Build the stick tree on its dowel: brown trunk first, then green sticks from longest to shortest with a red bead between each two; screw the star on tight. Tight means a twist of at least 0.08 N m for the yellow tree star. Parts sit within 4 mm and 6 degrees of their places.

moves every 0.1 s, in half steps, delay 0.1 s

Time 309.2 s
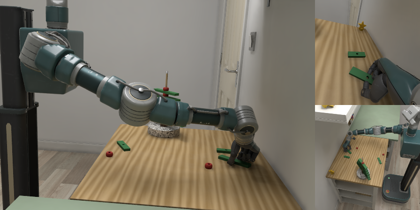C512 R572604510479596518566500575010t517528606i518563608m507543572r490540564l479539558e488547468

R478426525500502500500t500502499i501495498m500500497r500500497
R465418543t500501499i501496498m500500497l500500498
R455416556500504500500i501495498m500500497r500501498l500500498
R450418566t500502499m500501498l500501498
R448420567500504500500t500503499i501494498m500501498r500501498
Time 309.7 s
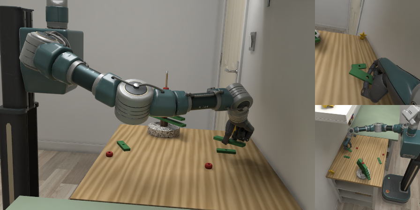C512 R566587517480596518567500574010t518529606i518563608m507543567r490540560l479540554e485543458

R450420568m500501498r500501498l500501499e502472486
R450420568500504502500t500504498i501493497m500501498l500501498
R450420566m500500498r500501498
R450420568500504500500m500500498
R450418568
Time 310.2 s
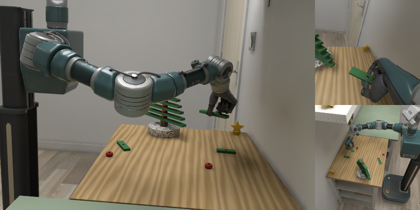C512 R554567534480596519570500572010t518529607i518563608m507545564r490542557l478542552e486537454

R448420567500504500500r499501499
R448422569
R447424571500504500500e518460527
R445428573500504500500e520454531
R442434577500504500500
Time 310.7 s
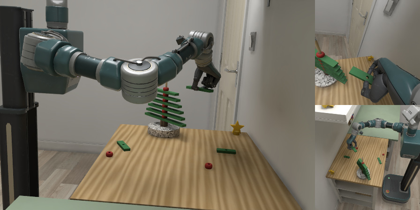C512 R541547550481596520572500570010t518529607i518563608m507545563r490543556l478542551e490528458

R440444580
R439448584502504500500t500503498i501494497
R438458582t499501499i500496498m500500501r500500501
R440470580500504500500m500500502r500499502l501499502
R450484566m500499503r500499503
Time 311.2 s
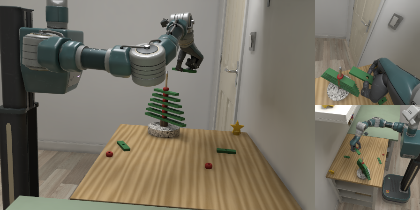C512 R527533570482596521574500567010t518529607i518563608m507545563r490543556l478542551e494518469

R465492547500502500500m500499503l501499502
R480498525
R490500513m500500502
Rr500500501l500500501
hold
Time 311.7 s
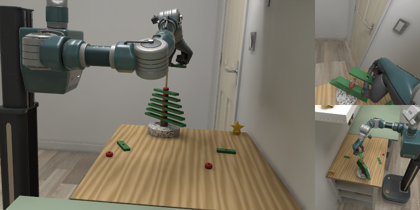C512 R519531580482596521575500566010t517529607i518563608m507544567r490542559l479541554e496516477

R498498502
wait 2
R482508512
R469514520
R460518525
R465516521
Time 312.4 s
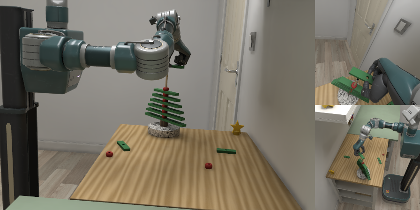C512 R516532582482596521575500566010t517529607i518563608m507544568r490542560l478541555e496516478

R478516515
R491514507e500500500
R498514502500502500500
R498512500
hold
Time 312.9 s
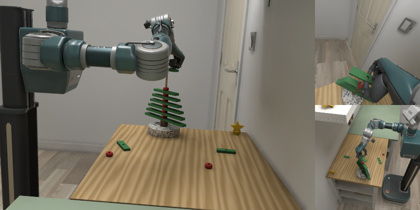C512 R512536585482596521575500566010t517529607i518563608m507544568r490542560l478541555e496517479

hold
hold
R500506502
R500512502
R500516502
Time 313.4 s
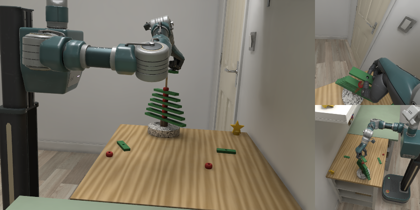C512 R512537585482596521575500566010t517529607i518563608m507544568r490542560l478541555e496518479

R498514502500498500500
R498510502
hold
hold
hold
R496516501
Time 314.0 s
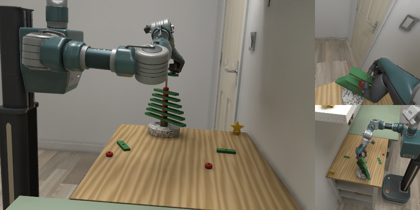C512 R512540585482596521575500566010t517529607i518563608m507544568r490542560l478541555e496520478

R496534501
R498550502
R500552502
R498546502
R496532501t500501499i501497498
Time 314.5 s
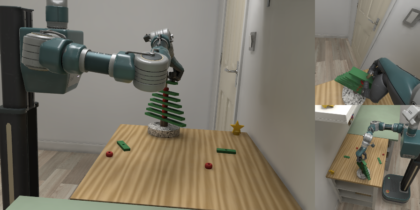C512 R512550585482596521575500566010t517529607i518563608m507544568r490542560l478541555e496525478

R498518502t500501500i500499500
R498510502t500499500i500501500
Rt500498500i500501500
Rt500497500i500502499
Rt500497500i500502500
Rt499495500i499507500m500500501r500500501l500500501
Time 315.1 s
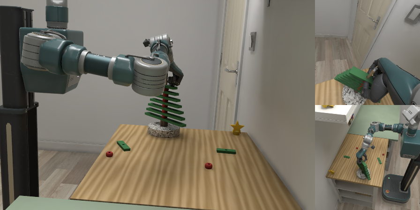C512 R512553585482596521575500566013t517527607i518565608m507544568r490542560l478541555e495528477

Rt499495500i499507500m500500504r500500502l500499502
Rt499497500m500500505l501498503
R500498500m500500504r500500502l501499503
R507490491m500500503r500500502
R518480476r500500502l500500502
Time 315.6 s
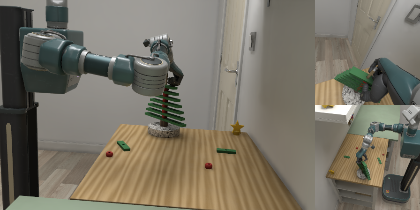C512 R512553585482596521575500566022t516521607i517573608m507544572r490542562l479539557e495528477

R524470447498496500500
R524468421498490500500r500499501
R509478398500484500500r500499501
R487496391500478500500e462510400
R465520394500474500500r500499501
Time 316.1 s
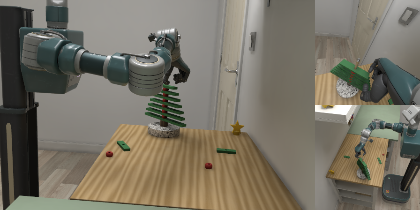C512 R517547570481596520571500570022t516521607i517573608m507544574r490541565l478539559e492526465

R449536404500472502500
R440554414500472502500
R434560424500472502500
R429566431498472502500
R427568435498474502500
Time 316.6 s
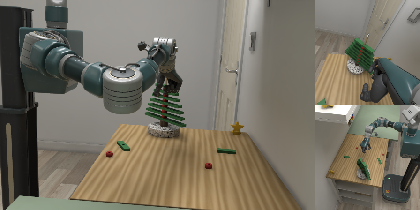C512 R505557545477596515553499585022t516521607i517573608m507544574r490540566l478539559e478534441

R426570437498474500500
R426570439500474500500
R426572439500474502500
R426572441500474502500
R426572441500474502500
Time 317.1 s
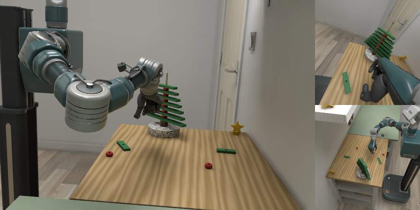C512 R487574528475596509533499594022t516521607i517573608m507544574r490540566l478539559e460541426

R426570441500474500500
R427568443498476500500
R433564448500478500500
R447550460500482502500
R464534473500488502500
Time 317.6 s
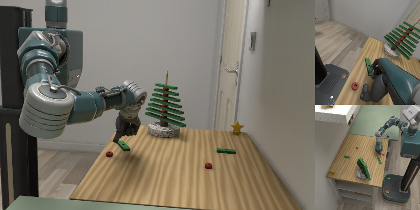C512 R469592513474596504512499599022t516521607i517573608m507544574r490540566l478539559e441542416

R482516485498494500500
R491508495498496500500
R496502499
hold
hold
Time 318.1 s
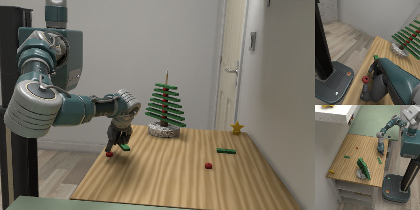C512 R464597509473596502506500600022t516521607i517573608m507544574r490540566l478539559e436541414

hold
R499510508e506498501
R498520512
R499528510
R499528506
R500522502
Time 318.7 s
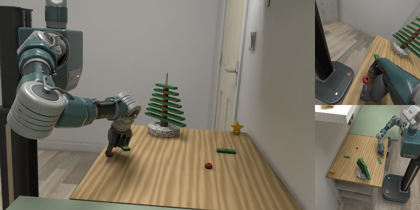C512 R464600510473596501506500600022t516521607i517573608m507544574r490540566l478539559e438542415

R498516502t501503500i501497500
R498508502t501505500i501495500
R497504504i501495500
R500502502i500495500
Ri500495500
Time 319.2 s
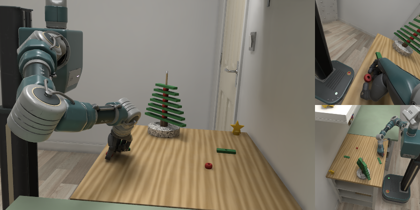C512 R464604510473596501506500600016t517525607i517569608m507544574r490540566l478539559e438544416

R498500502t500501500i500495500
Rt500502500i501495500
Rt500504500i501495500
Rt500504500i501495500
Rt500500499i500499499
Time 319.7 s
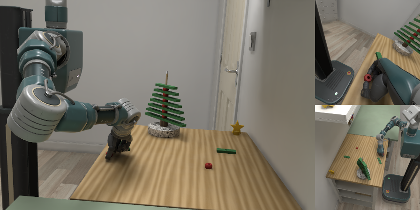C512 R464604510473596501506500600010t517528607i518562608m507544574r490540566l478539559e438544416

R500490502t500502498i500497498m500500498r500500498l500500499
R502472502t500503498m500500497r500500497l501500497
R513450508m500500497
R530434516t500501500m500500497r500500497
R553430526m500500497l500501498
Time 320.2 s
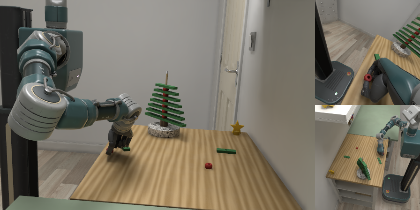C512 R465599510473596501506500600008t518529606i518562608m507544571r490540563l479539557e439542415

R572432535500502500500r500501498
R581436544500504500500
R577436554500510500500
R568434562500516500500e575490543
R561434569500520500500e572484545
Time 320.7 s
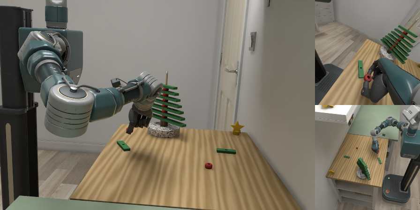C512 R482582519473596503509500600008t518529607i518562608m507544568r490541561l479540555e455543423

R556434575500522498500
R552434576500526498500
R547432580500528498500
R543432581500530500500
R543432583500532498500
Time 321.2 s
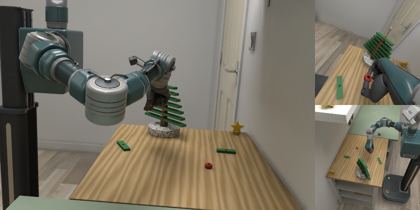C512 R495567535473596507526500596008t518529607i518562608m507544568r490541561l479540555e473538436

R541434583500532498500
R541434583500532498500
R541434583500532498500e549450570
R541432583500532498500e544446573
R538432584500532498500e539440576
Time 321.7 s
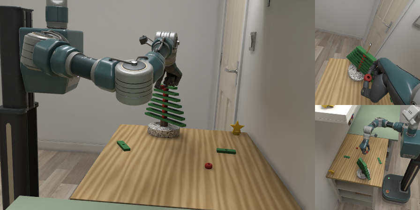C512 R507549558477596515553500585008t518529607i518562608m507544568r490541561l479540555e487528454

R537436580500530498500
R536440576500528498500
R530450561500524500500
R520464545500518500500
R510480526502510498500
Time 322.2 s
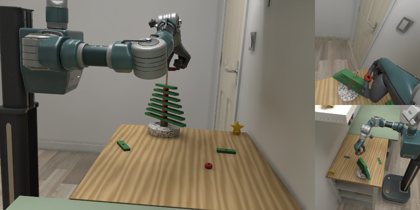C512 R517533577481596519572501569008t518529607i518562608m507544568r490541561l479540555e495514473

R502490512
R499496504
hold
hold
hold
R482508510
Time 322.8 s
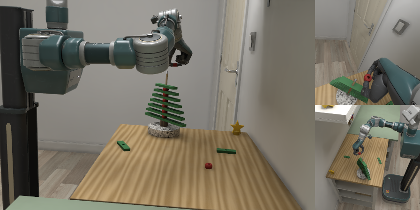C512 R519530581482596521575500566008t518529607i518562608m507544568r490541561l479540555e496512476

R469516520
R462520525498500500500
R466516523
R478514515
R489514506
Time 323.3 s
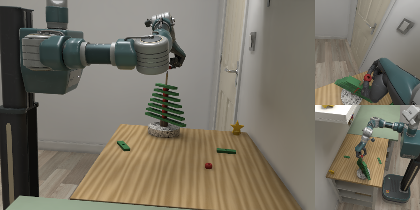C512 R512534585482596520575500566008t518529607i518562608m507544568r490541561l479540555e496513478

R498514502
R498514500
hold
R498504502
hold
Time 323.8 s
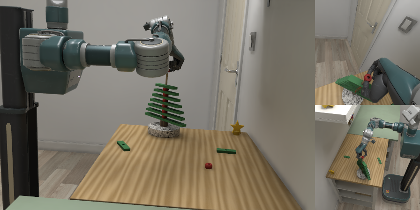C512 R511537585482596521575500566008t518529607i518562608m507544568r490541561l479540555e496515478

hold
R498504502
R498510502
R498516502
R500514502
R498508502
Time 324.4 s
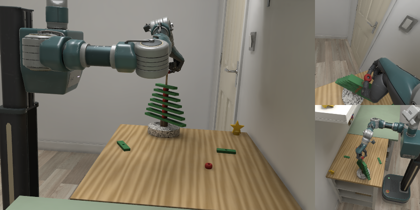C512 R511539585482596520575500566008t518529607i518562608m507544568r490541561l479540555e496516478

hold
R498500502
hold
hold
R498514502t499501499i501496498
R498528502
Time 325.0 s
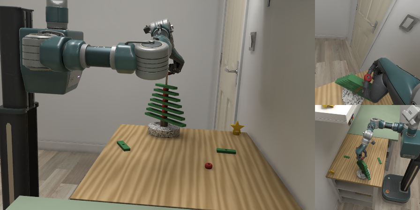C512 R512540585482596521575500566008t518529607i518562608m507544568r490541561l479540555e496517478

R498540502
R498542502
R498536502e497518490
R498526500i500497499e499508496
R498514500500500500500t499500500i500499500
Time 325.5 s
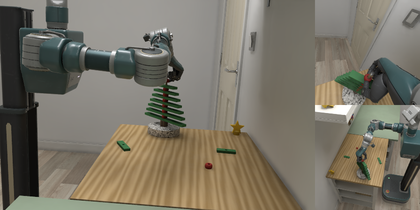C512 R511549585482596521575500566008t518529606i518561608m507544568r490541561l479540555e496522477

R498508502t500499500i500501500
Rt500498500i500501500
Rt500498500i500502500
Rt500497500i500503499
Rt499494500i499508499m500500501r500500501l500500501
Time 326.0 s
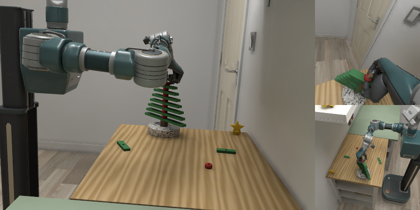C512 R512551585482596521575500566011t517527606i518563608m507544568r490541561l479540555e496522477

Rt499494501i499509500m500500503r500500502l500500502
Rt500497500m500500504
Rt500499500m500500504r500500502l500500502
R503494494r500500502l500500502
R515484482r500500502
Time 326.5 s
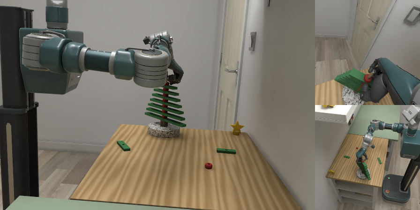C512 R512551585482596521575500566022t517521607i517573608m507544572r490541563l478540557e496522477

R524478459500502500500m500500501r500500502
R528478433l501499501
R519496412500504500500
R502518401500504500500
R489536397500506500500
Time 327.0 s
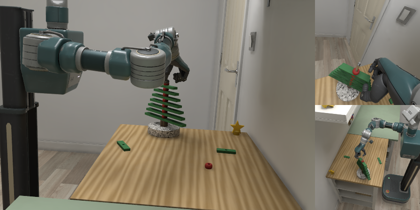C512 R517547573482596521576500565022t517521607i517573608m507544574r490541566l479539559e493522466

R484540399500506500500e450524402
R486538403500506500500
R487536409498506502500
R488532428498504502500
R491522450
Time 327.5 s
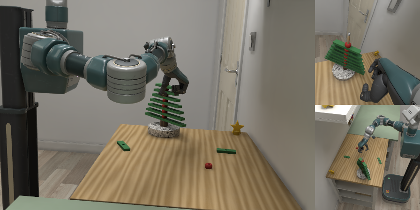C512 R515556547484596522580499560022t517521607i517573608m507544574r490541566l479539559e481528443

R494512475500502500500
R497504490
R498500498
hold
R498500502
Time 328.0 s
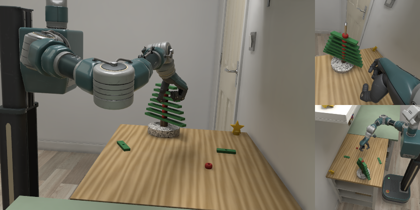C512 R514559540484596523581500559022t517521607i517573608m507544574r490541566l479539559e475530436

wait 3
R498500500
B500502500
R496498497
R496498497 B501504500
R497498493 B501504500
R497500490 B501506500
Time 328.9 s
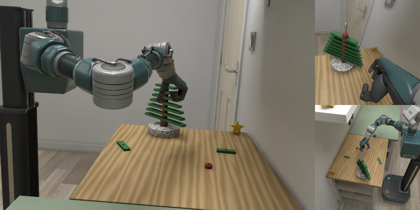C512 R513559540484596522581500559022t517521607i517573608m507544574r490541566l479539559e475530436

R497500492 B500506500
R495500489 B500507500
R496500487 B500508500
R494500483 B501509500
R494498483 B501509500
